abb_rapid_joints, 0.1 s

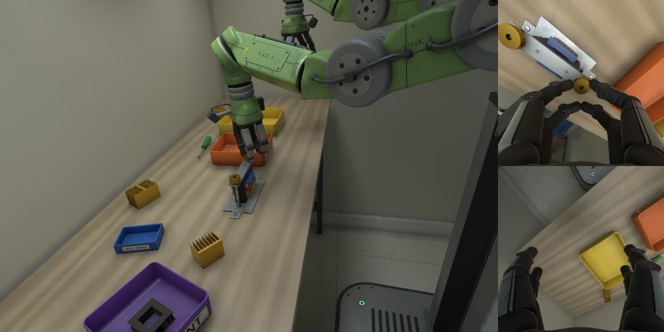R joints 36 -22 94 43 115 154 22, 408 -430 229, 0 0 -100, 55 84 0, 126, tips 18 -74 147, 18 74 147, -18 74 147, -18 -74 147. L joints -29 -11 66 45 49 -127 -157, 450 -22 93, -6 -4 -100, 62 -78 0, 20, tips 20 18 146, 18 -18 146, -18 -7 142, -18 6 143. Torso joints 773. Base. Camera 212 621 435, 32 -81 -49, -94 -31 -11
T_ROB_R: MoveAbsJ [35.6,-21.8,93.8,43.0,114.7,154.2,22.1], vmax, fine, tool0;
T_ROB_R: g_MoveTo 126.1;
T_ROB_R: Set_thumb [18.4,-73.8,146.7];
T_ROB_R: Set_index [18.4,73.7,146.7];
T_ROB_R: Set_middle [-18.4,73.7,146.7];
T_ROB_R: Set_ring [-18.4,-73.7,146.7];
T_ROB_L: MoveAbsJ [-28.7,-10.7,65.9,44.9,48.8,-127.0,-156.9], vmax, fine, tool0;
T_ROB_L: g_MoveTo 20.4;
T_ROB_L: Set_thumb [20.2,18.3,146.3];
T_ROB_L: Set_index [18.4,-18.0,146.4];
T_ROB_L: Set_middle [-18.4,-6.7,142.3];
T_ROB_L: Set_ring [-18.4,6.5,142.6];
Set_torso [772.6];
Set_base [0.0,0.0,0.0];

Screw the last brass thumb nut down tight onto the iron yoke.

T_ROB_R: MoveAbsJ [35.6,-21.7,93.8,43.0,114.7,154.2,22.2], vmax, fine, tool0;
T_ROB_R: Set_middle [-18.4,73.6,146.7];
T_ROB_L: MoveAbsJ [-28.9,-10.9,66.3,44.8,49.2,-127.3,-156.3], vmax, fine, tool0;
T_ROB_L: g_MoveTo 21.3;
T_ROB_L: Set_thumb [20.1,19.2,146.2];
T_ROB_L: Set_index [18.4,-19.0,146.4];
T_ROB_L: Set_middle [-18.4,-8.1,142.3];
T_ROB_L: Set_ring [-18.4,7.9,142.6];
Set_base [-0.2,0.0,0.0];
